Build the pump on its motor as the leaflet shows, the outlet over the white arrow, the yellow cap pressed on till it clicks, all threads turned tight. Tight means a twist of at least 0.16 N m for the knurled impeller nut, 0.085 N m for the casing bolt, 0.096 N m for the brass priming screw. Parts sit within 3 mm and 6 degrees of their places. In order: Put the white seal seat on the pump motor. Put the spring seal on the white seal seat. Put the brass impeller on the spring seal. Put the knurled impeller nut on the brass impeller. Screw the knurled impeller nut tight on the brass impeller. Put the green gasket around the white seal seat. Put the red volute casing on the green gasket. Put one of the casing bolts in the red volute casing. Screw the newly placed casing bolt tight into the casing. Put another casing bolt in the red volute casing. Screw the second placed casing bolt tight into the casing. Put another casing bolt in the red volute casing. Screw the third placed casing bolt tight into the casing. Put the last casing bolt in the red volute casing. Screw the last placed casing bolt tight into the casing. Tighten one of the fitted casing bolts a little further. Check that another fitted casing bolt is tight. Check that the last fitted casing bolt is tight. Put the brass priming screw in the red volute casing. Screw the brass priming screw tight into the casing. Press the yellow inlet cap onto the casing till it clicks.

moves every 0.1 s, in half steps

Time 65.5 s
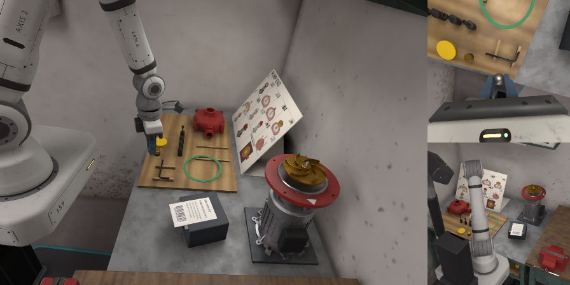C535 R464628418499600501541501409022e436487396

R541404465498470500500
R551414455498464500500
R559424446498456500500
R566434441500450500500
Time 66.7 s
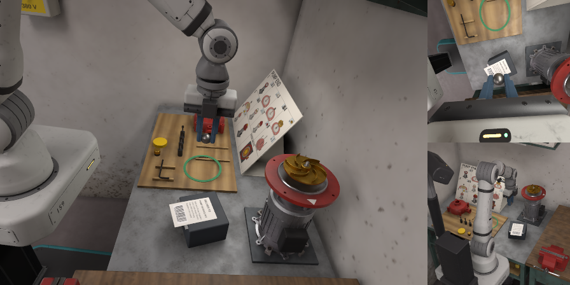C535 R507588380499600501600501500022e429480371

R575450435500444498500
R575452437498444500500
R582460444498440500500
R592470452500438500500
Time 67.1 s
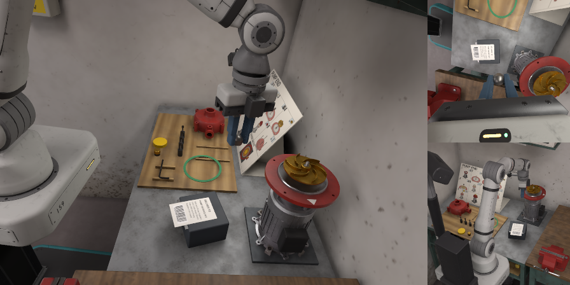C535 R524578367499600501590501543022e438484367

R600482468500436500500
R605494485500436498500
R606508501500438498500
R606518512500442498500
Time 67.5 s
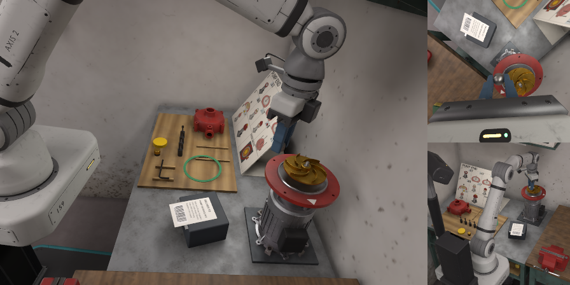C535 R547577364499600501561500579022e456494365

R603522517500444498500
R592522517500450498500
R563524512500466498500
R531526508500482498500
